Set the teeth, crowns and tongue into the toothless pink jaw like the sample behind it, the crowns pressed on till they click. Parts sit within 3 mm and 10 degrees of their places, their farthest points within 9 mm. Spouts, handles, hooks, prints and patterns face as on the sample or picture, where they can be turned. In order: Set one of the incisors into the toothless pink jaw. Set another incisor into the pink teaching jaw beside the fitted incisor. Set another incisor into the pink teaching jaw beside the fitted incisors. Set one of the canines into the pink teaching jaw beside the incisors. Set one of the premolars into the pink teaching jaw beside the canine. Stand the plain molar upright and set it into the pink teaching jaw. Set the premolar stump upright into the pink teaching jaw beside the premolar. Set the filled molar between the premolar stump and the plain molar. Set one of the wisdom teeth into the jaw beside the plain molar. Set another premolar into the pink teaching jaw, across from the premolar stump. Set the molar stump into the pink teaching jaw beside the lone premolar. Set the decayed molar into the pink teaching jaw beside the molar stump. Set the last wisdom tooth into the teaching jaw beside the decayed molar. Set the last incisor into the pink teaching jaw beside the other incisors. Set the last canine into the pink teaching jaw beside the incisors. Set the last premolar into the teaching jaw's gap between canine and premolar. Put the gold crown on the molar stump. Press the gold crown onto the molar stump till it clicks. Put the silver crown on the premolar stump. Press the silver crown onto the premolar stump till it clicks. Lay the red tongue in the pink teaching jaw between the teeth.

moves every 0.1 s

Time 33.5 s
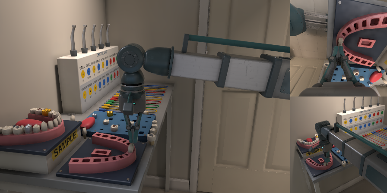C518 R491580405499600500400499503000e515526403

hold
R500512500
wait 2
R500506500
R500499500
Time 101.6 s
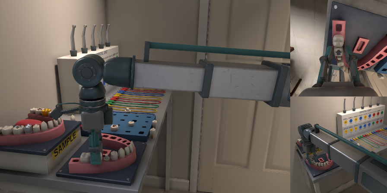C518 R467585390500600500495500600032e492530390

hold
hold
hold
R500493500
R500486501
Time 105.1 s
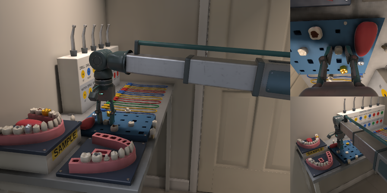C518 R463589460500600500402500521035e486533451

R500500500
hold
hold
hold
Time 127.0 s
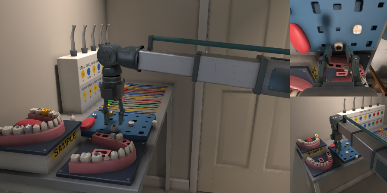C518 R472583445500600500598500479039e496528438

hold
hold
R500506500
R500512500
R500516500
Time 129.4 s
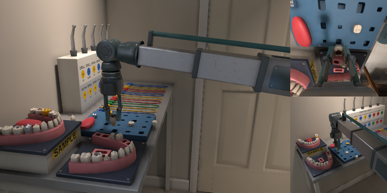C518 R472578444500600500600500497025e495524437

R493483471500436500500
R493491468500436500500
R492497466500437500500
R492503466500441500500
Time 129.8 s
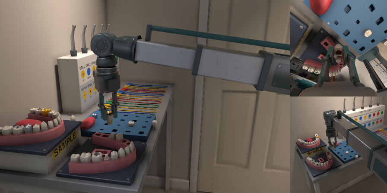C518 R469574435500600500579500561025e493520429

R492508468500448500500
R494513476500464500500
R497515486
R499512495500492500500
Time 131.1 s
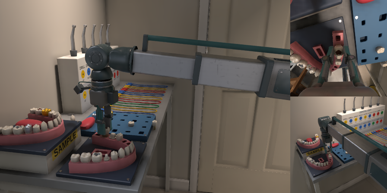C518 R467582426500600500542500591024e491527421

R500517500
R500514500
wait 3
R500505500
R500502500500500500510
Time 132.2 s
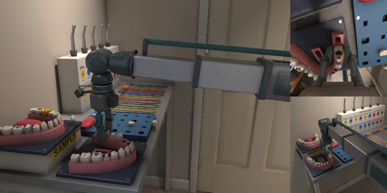C518 R467585426500600500542500591033e492530421

hold
hold
R500493500
R500486501500501500500
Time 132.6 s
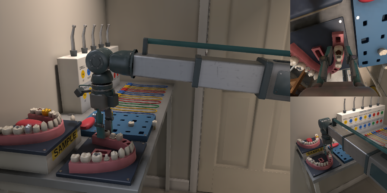C518 R467584426500600500542500591033e492530421

R503477504500505500500
R507474510500513500500
R514479522500527500500
R522488534500542500500
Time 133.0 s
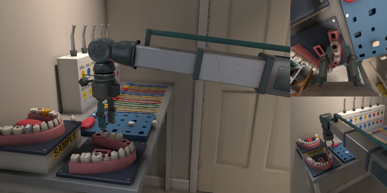C518 R470576430500600500557500582033e493523423

R528496543499554500500
R532499548499560500500
R533500550500563500500
R532501549500563500500
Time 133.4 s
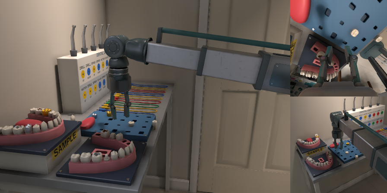C518 R480576444500600500595500532033e502522435

R528509542500556499500
R522517533500547500500
R513522521500532500500
R507522511501519500500
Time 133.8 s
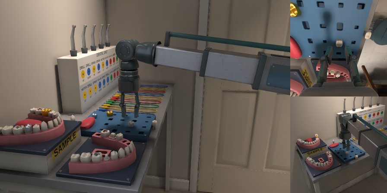C518 R486581454500600500599500484033e509526445

R502516504
hold
R500504500500501500500
hold
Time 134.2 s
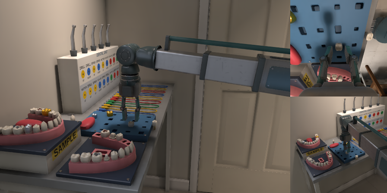C518 R487584455500600500598500479033e510529446

hold
hold
R500506500
R500512500
R500515500
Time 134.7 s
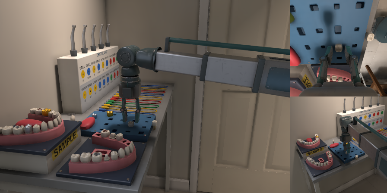C518 R487586455500600500598500479033e510531446

R500513500
R500509500
hold
hold
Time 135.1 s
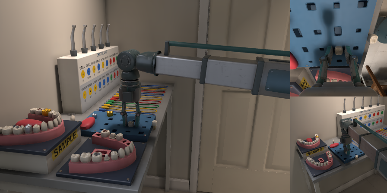C518 R487589455500600500598500479033e510534446

R500500500500500500487
hold
hold
hold
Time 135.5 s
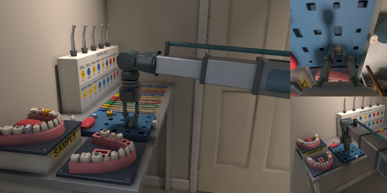C518 R487589455500600500598500479021e510534446

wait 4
R500495500
R500488500
R500478500
R499470499500498500500
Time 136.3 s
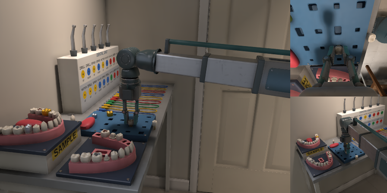C518 R487586455500600500598500479021e510531446

R493462493500485500500
R486459485500470500500
R476466475500455500500
R468477466500446499500
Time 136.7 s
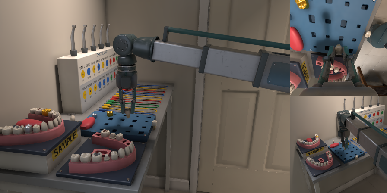C518 R483574451500600500600500503021e507521443

R463488461500441500500
R460495458500439500500
R460499458500439500500
R461502459500441500500
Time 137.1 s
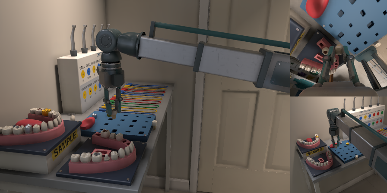C518 R471571439500600500578500563021e495518432

R466509464500451500500
R473517472500464500500
R484521483500479500500
R492520491
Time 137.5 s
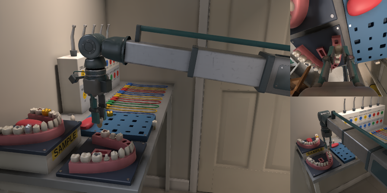C518 R462575429500600500542500591021e486521424

R497514497
hold
R500503500
hold
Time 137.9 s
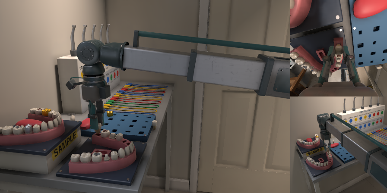C518 R461579429500600500539500592021e485524423

hold
hold
R500503500
R500507500499500500490
R500512500
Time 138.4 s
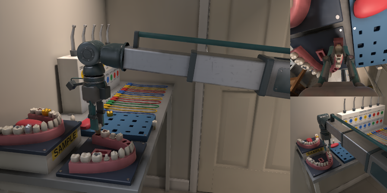C518 R461579429500600500539500592021e485525423

R499516500
R500518500
R500518500
R500515500
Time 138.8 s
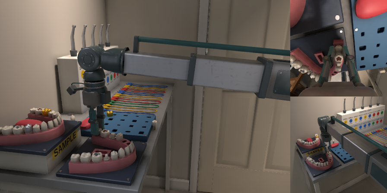C518 R461584429500600499539501592020e485529424

hold
hold
R500504500
R500502500500500500510
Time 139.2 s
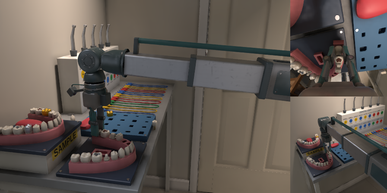C518 R461584429500600499539501592020e485530424

R500501500500500500508
hold
hold
hold
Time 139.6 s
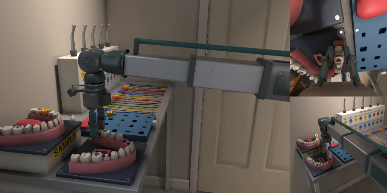C518 R461585429500600499539501592029e485530424

hold
R500494500
R499487500
R497476502500498500500
R493468505501496500493
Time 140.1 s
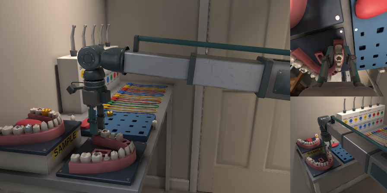C518 R461581429500600500539501592029e485527424

R483472512501492501500
R472480519501488503500
R457491528501482506500
R445498536502477510500
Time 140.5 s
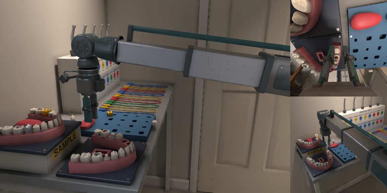C518 R454574434497600500528500596022e479520428

R436500541502473515500
R433502544502472518500
R436503541501473520500
R442506536500475520500
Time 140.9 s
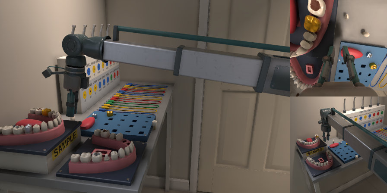C518 R434574447481598499499501600022e468521441

R451515526499480518500
R461524516498485514500
R473528507498490509500
R484525501
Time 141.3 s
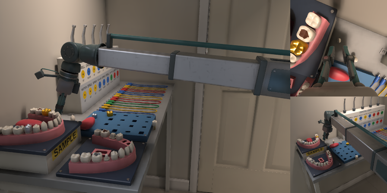C518 R420580454466594493480500598022e463529451

R492515499500498503500
hold
hold
hold
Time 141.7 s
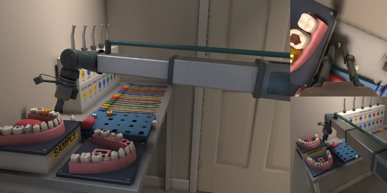C518 R418584454463593492478500598022e462533451

hold
R498506500
R496511499500501500500
R493517498
R492519498
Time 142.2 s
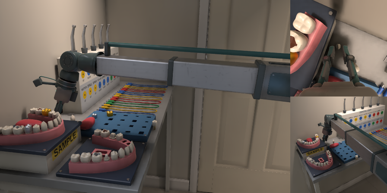C518 R417587454463593492479500598022e462535450

R494517498
R496513499
hold
R498503500
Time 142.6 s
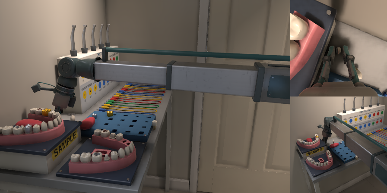C518 R415591453463593492479500598022e460539450

R499501500
R499500500500500500489
R500500500
hold
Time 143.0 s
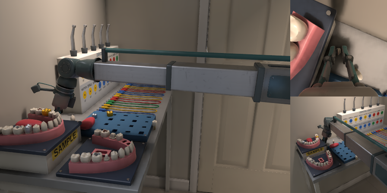C518 R415592453463593492479500598012e460539450

hold
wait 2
R500494500
R500486500
R500472500
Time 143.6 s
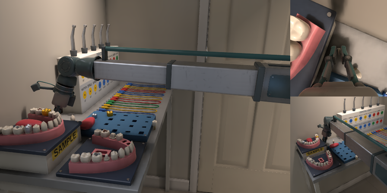C518 R415589453463593492479500598012e460538450

R503460499
R519453497500501500500
R539452493500502500500
R559462490500503500500
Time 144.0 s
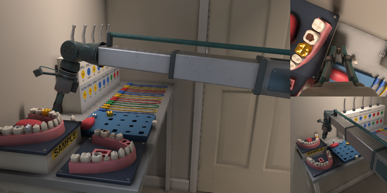C518 R421575452463593493480500598012e464527449

R571474488500503500500
R577488488500503500500
R579496487500503500500
R579506487500503500500
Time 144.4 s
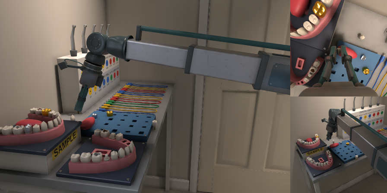C518 R445571448463593494483500599012e487521444

R575515488500503500500
R562526490500503499500
R547534493
R528533495
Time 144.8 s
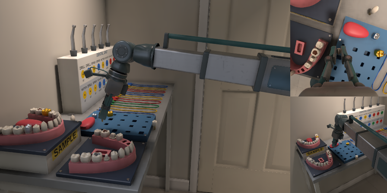C518 R465578444463593495486500599012e508527439

R514527498
R505517499
hold
hold
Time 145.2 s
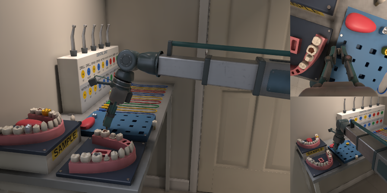C518 R467584444463593495487500599012e511533438

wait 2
R500501500
R500503500500500501500
R500504500
R500505500
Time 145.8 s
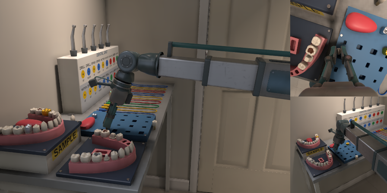C518 R467585444462593495487500599012e511534438

R500505500
R500504500
R500503500
R500501500500500500510
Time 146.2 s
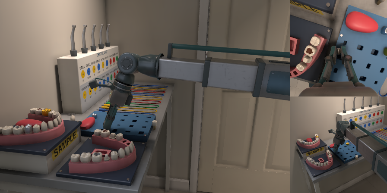C518 R467586444462592495487500599012e512535438

hold
hold
hold
hold
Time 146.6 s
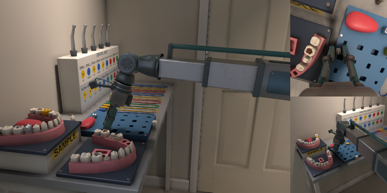C518 R467586444462592495487500599022e512535438

hold
R502496500
R504492500
R506486501
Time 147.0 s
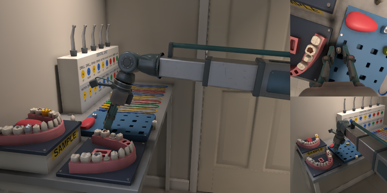C518 R467585444462593495487500599022e512534438

R507481501
R506478501
R505476501
R503479500
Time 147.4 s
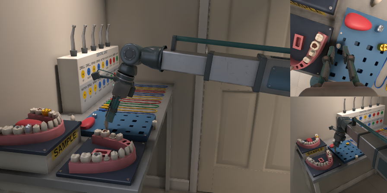C518 R469578444462593495487500599022e514529438

R502483500
R501489500
hold
hold
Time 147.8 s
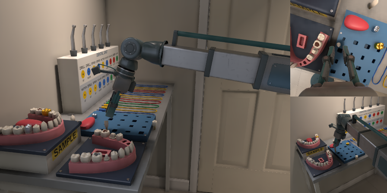C518 R470574444462593495487500599022e514525438

hold
hold
R499495500501500498500
R497492500501500494504
R491491499502501487500
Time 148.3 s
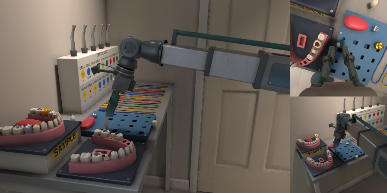C518 R469573444464593496486499599023e513524438

R486495498503501480500
R485503498503502476500
R488511499503502474500
R493516499502502479500
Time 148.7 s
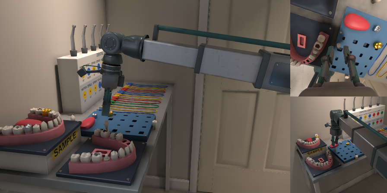C518 R465573444486599499488500599026e497521437

R496516499502501485500
R499512500501500491500
hold
hold
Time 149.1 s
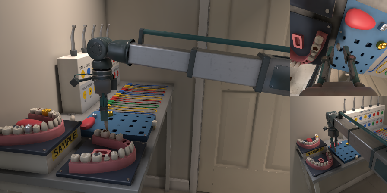C518 R465578444500600500489500599026e488524437

hold
hold
R500504499500499500500
R500508499500498500500
R500514499
